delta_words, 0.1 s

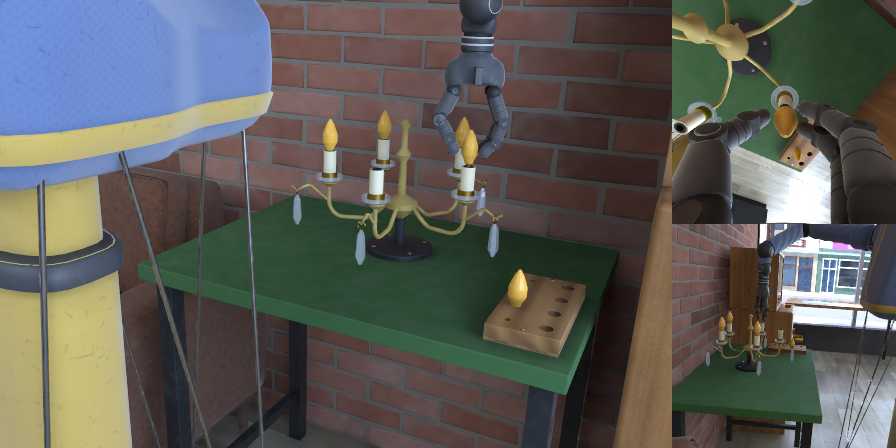R 265 261 1290, 0 100 0, 100 0 -4, 35, tips 0 -29 176, 15 28 178, -15 29 178. Base. Camera 520, 1 32 95, 100 -2 0

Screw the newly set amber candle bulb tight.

R right 0 cw 1 close 8t500504500i500495500m500495500 B500500500
